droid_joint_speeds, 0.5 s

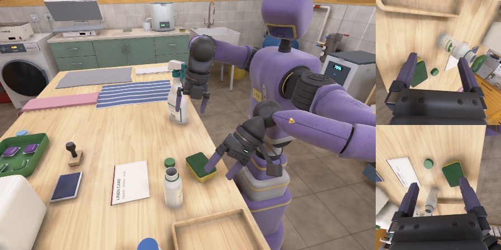R joints 113 1 -84 76 94 -100 -10, 382 63 189, 18 -4 -98, -98 7 -19, 68. L joints 97 88 -87 137 59 -74 -31, 357 269 119, 61 10 -79, 79 5 61, 68. Torso joints 327. Camera 508 583 493, -18 -80 -57, -97 23 -1

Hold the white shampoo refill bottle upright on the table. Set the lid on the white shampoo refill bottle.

[-0.14, -0.33, -0.14, -0.48, -0.28, 0.18, -1.57, 0.00, -0.35, -0.09, -0.23, 0.12, -1.34, 0.26, -0.72, 0.00, 0.000]
